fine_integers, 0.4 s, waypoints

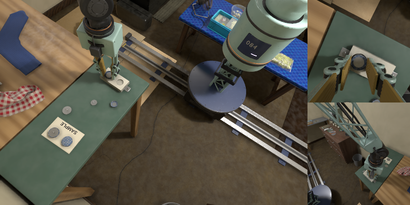R 722 -469 45, 0 0 -100, -31 95 0, 37. Camera 1026 -123 712, -41 -15 -90, -56 82 11
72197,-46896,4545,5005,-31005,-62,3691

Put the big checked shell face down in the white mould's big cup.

72204,-46885,4145,4943,-31037,-16,5191
